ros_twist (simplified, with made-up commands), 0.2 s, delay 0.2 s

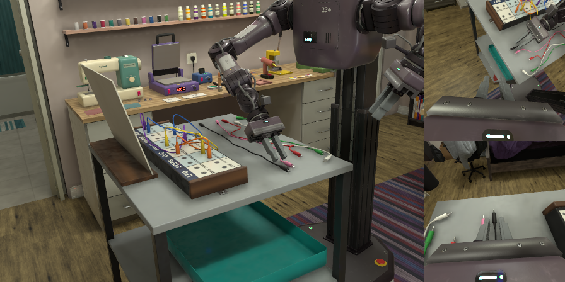R 511 165 37, 13 73 -67, 99 -17 0, 20. L 450 428 207, 33 -45 -83, -69 -71 11, 22. Base. Camera 1323 942 491, -56 -76 -33, -79 61 -6

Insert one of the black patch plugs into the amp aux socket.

right_twist: {linear: {x: 0.005, y: 0.011, z: -0.024}, angular: {x: 0.04, y: 0.02, z: 0.01}}
right_gripper: {position: 0.020}
left_twist: {linear: {x: 0.000, y: 0.000, z: 0.000}, angular: {x: 0.00, y: 0.00, z: 0.00}}
left_gripper: {position: 0.022}
cmd_vel: {linear: {x: 0.000, y: 0.000}, angular: {z: 0.00}}
